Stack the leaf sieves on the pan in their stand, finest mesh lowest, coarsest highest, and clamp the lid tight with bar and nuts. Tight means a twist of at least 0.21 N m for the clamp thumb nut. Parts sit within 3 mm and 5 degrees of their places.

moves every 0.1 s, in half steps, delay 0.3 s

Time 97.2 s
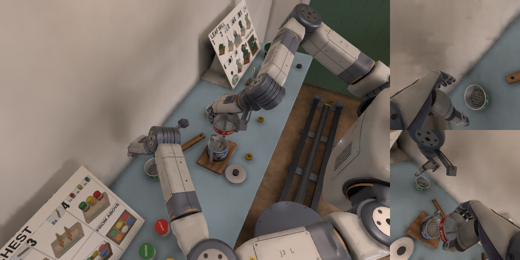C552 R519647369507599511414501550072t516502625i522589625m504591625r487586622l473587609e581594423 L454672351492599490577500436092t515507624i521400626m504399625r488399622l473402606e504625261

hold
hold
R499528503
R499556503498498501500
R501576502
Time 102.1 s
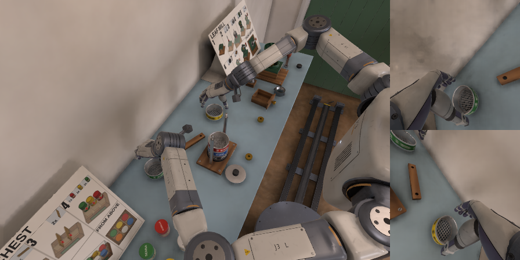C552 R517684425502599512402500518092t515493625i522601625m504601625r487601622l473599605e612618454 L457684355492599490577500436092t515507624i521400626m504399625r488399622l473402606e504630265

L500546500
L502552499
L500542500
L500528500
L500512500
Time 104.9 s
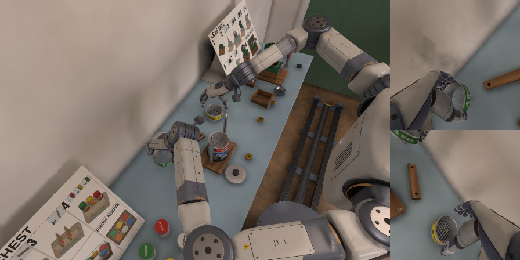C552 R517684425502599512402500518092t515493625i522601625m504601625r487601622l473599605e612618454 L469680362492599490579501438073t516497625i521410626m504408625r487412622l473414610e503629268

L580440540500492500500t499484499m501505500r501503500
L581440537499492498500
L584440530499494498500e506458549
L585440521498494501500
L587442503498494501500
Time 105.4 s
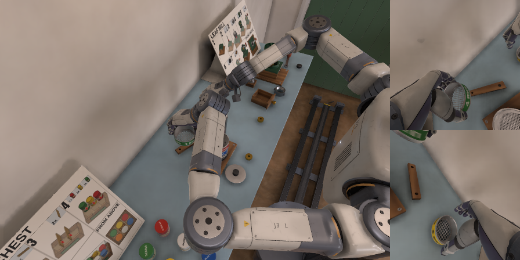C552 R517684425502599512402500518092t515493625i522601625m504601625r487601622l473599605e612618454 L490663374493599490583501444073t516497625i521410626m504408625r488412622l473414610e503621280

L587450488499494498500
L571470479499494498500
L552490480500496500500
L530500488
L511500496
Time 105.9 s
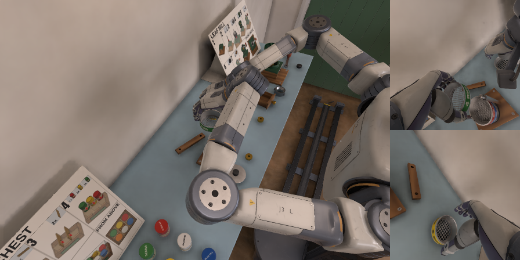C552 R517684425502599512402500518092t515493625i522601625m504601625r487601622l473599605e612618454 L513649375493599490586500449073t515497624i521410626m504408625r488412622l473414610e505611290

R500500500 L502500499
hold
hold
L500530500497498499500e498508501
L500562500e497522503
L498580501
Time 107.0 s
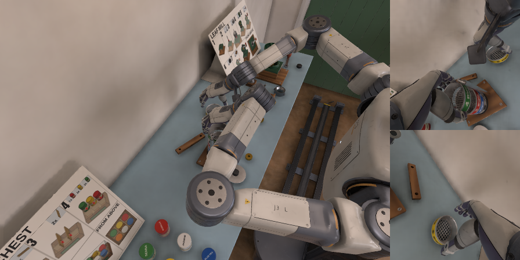C552 R517684425502599512402500518092t515493625i522601625m504601625r487601622l473599605e612618454 L518666373494599488587499451073t515497624i521410626m504408625r488412622l473413610e504617292

hold
L500502500t501484500i499507500m499506500
hold
hold
L500502500t500492500i500504500m500503500r500501500l500499500
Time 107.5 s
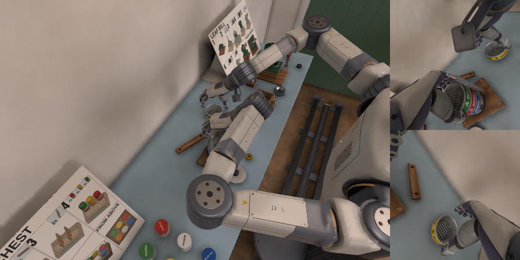C552 R517684425502599512402500518092t515493625i522601625m504601625r487601622l473599605e612618454 L518671373493599489587500451073t515497624i521410626m504408625r488412622l473413610e504622292

Lt499500500i501500500m501500500r501500500l500501500
Lt500502500i500498500m501498500r500498500l500498499
Lt500504500i500496500m500496500r500495500l500496499
Lt500509500i500493501m500490500r500487500l500491497
Li500492500m500493500r500489500l500491496
Lt500504500m500497500l499492497
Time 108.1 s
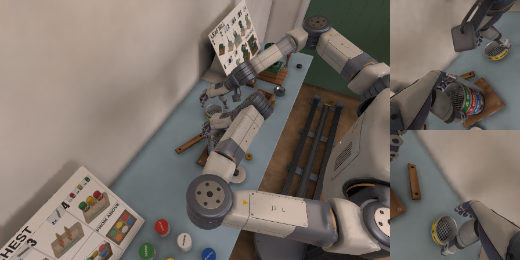C552 R517684425502599512402500518092t515493625i522601625m504601625r487601622l473599605e612618454 L518671373493599489587500451075t516498624i521409625m504408625r488412622l473414610e504622292

Ll499495498
hold
hold
R500524500 Ll500499499
R500546500
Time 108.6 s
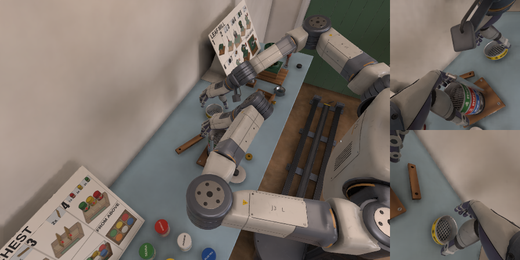C552 R517684425502599512402500518092t515493625i522601625m504601625r487601622l473599605e612618454 L519672373493599488587500451093t515507624i521400625m504399625r488399622l472402606e504622292

R500552500
R500542500 Ll500499500
R502528499
R500512500
hold
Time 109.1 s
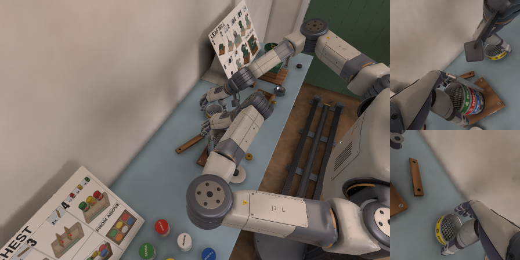C552 R517692425502599512402500518092t515493625i522601625m504601625r487601622l473599605e611622454 L518671373493599488587500451093t515507624i521400625m504400625r488399622l472400604e504622292

hold
hold
Rt500510500i499488500m500488500r500489500l500490504
Rl500489504
Rt499509499i500489500m500488500r500489500l500490503
Rt499497500i500501500m500501500l499500500
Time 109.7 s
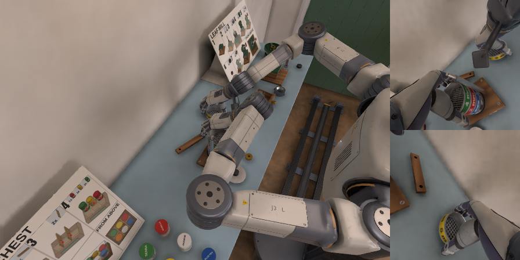C552 R517695425502599512402500518092t515493625i522601625m504601625r487601622l473599605e611624454 L518671373493599488587500451093t515507624i521400625m504400625r488399622l472400604e504622292

Rt500505501i500499500m500501500
Rt501514502i500495501m500499500
Rt501517501i500493501m500496500
Ri500492500m500495499
Rt500513500i500491500m500494499r500497500
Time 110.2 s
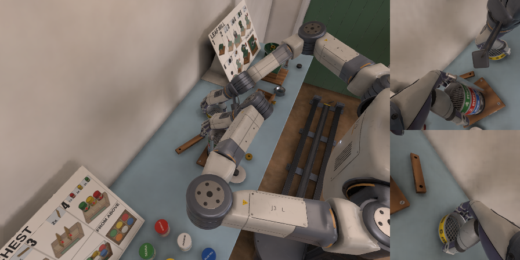C552 R517695425502599512402500518076t515499625i521590626m504592626r487587622l473586610e611624454 L518671373493599488587500451093t515507624i521400625m504400625r488399622l472400604e504622292

hold
Rt499514500l500501499
Rt499515500m500494500
hold
L500482500
L499450498
R499480498500502500500 L499422496e504452494
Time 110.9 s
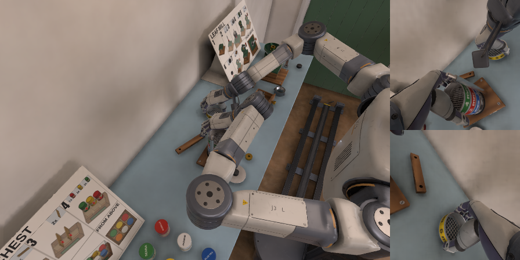C552 R517695425502599512402500518073t515502625i521589626m504591625r487586622l474585610e611624454 L518671373493599488587500451093t515507624i521400625m504400625r488399622l472400604e504622292

R499444496500506500500 L498408490
R489414489500508500500 L495412476t500488500i500512500m500512500r500511500l501510504
R478400481500512500500 L491422454r500512500e502460454
R462410463500512500500 L487448432t499490500i500510500m500512500r500511500l500508503e503454426
R444426444500512500500 L486476413502500499500t499490500i500511500m500512500r500512500l500512501e503470398
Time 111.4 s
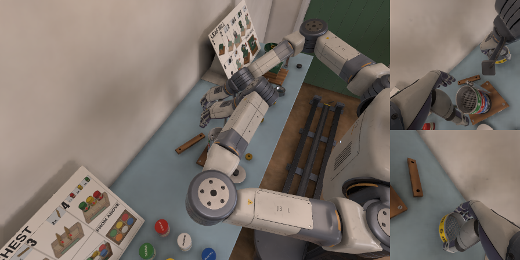C552 R517690425502599512402500520073t515502625i521589626m504591625r487586622l474584610e611622454 L518657372493599489587500451093t515507624i521400625m504400625r488399622l472400604e505613291

R444442427501512497500 L488494402505502496500t500489500i500511500m500512500r500512500l500514501
R452448416502514499500 L488498397505500496500t500490500i500510500m500510500r500511500l500507500
R469448409500512500500 L490498401505500496500t500492500r500505500l500504500
R487446404500512500500 L494498402507500495500t500499500m500501500r500503500
R503446407500512500500 L499498402507500495500t501494499i500506499m500503499
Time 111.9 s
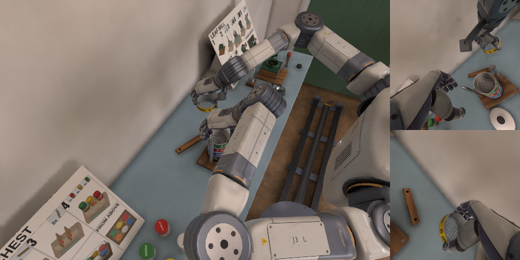C552 R505667411504599511405500532073t515502625i521589626m504591625r487586622l474584610e598611445 L515645350494599491587500450051t515487625i521421626m504422625r488421622l473421609e506606269

R515448406500512500500 L500498399507500495500t500498500i500503500m500501500
R531450409500512500500 L501498409505500496500t500492498i500504499m500503499
R549454417500512500500 L501498425505500496500t500501500i500498500m500499500
R558468433500510500500 L502498450t500502500
R551488450500508500500 L501500476
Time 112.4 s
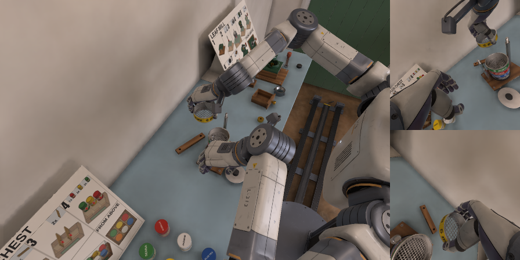C552 R504654388505599511409500542073t515502625i521589626m504591625r487586622l474585610e584601431 L514644326498600497587500450038t515480624i521428625m504426625r488425622l473423609e515614236

R533502470 L500500496
R515506488499502498500
R505502496
hold
hold
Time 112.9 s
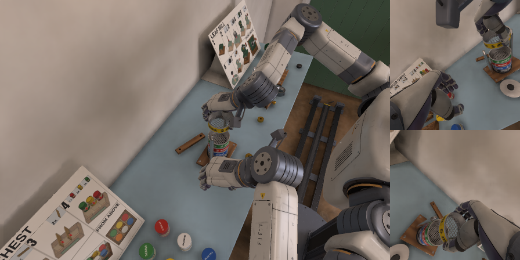C552 R517648370505599511413499549073t515502625i521589626m504591625r487586622l474585610e581594423 L514644314500600500587500450040t515481624i521426625m504426625r488425622l473423609e525618222

hold
hold
Ri499491500m501494500r501498500
R498504501
R499524503
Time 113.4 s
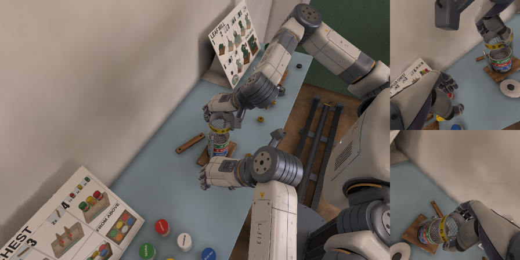C552 R517648370506599510413500550073t515502625i521589626m504591625r487586622l474585610e581594423 L514644314500600499587500450040t515481624i521426625m504426625r488425622l473423609e524618222

R499546503
R498556501
R498552501
R500538500
R500524500
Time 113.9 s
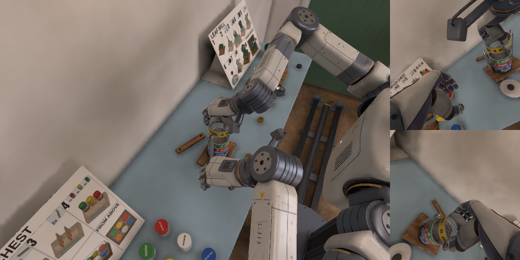C552 R517655370506599510413500550073t515502625i521589626m504591625r488586622l474585610e580597424 L514644314500600499587500450040t515481624i521426625m504426625r488425622l473423609e524618222

R502518499
R500516500
hold
R500502500
hold
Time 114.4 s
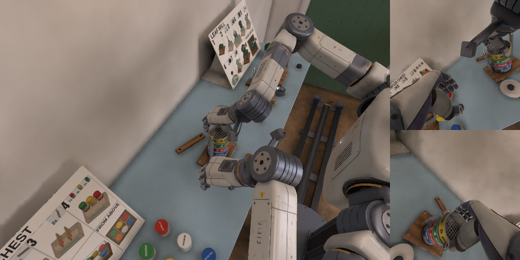C552 R517663371506599510413500550073t515502625i521589626m504591625r488586622l474585610e579601424 L514644314500600499587500450040t515481624i521426625m504426625r488425622l473423609e524618222

hold
Rt500508500i499496500m500497500r500499500l499501500
Rt500499500i500499500m500499500r500499500l500499500
Rt500498500i500502500m500502500r500502500l500502499
Rt500496500i500504500m500505500r500505500l500504499
Rt500493500i500511500m500510500r500513500l500510497
Rm500508500r500512500l499510496
Rt500498500r500508499l499509496
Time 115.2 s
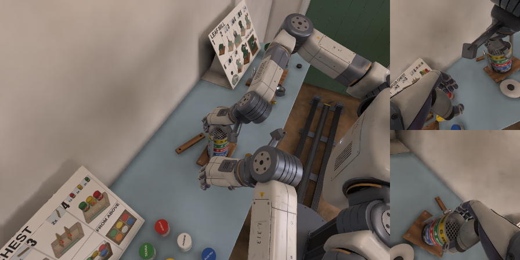C552 R516664371506599510413500550076t515499625i521589626m504591625r487586622l473585610e578602424 L514644314500600499587500450040t515481624i521426625m504426625r488425622l473423609e524618222

hold
hold
Rr500501500
hold
hold
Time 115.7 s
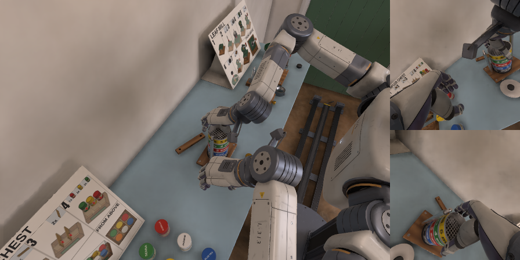C552 R516664371506599510413500550092t515493625i521600626m504600626r487600621l473597606e578602424 L514644314500600499587500450040t515481624i521426625m504426625r488425622l473423609e524618222

R501462502498496501500 L509522522499502498500
R500424506496490501500t500504500i500494500m500495500r500494500l500494503 L518544547499504498500
R503406520496484501500t500510500i500488500m500489500r500488500l500488503 L524558562499506498500
R507412536496482500500m500489500r500488500l500488503 L529566568499506496500
R513450561496482500500t500508500i500490500m500488500r500488500l500489500 L535568568499506496500
R518496585496482501500t500509500i500489500m500488500r500488500 L537568567499506498500e454514582
R529532592496484501500t500509500i500489500m500488500r500488500l499497498 L539568567499506498500
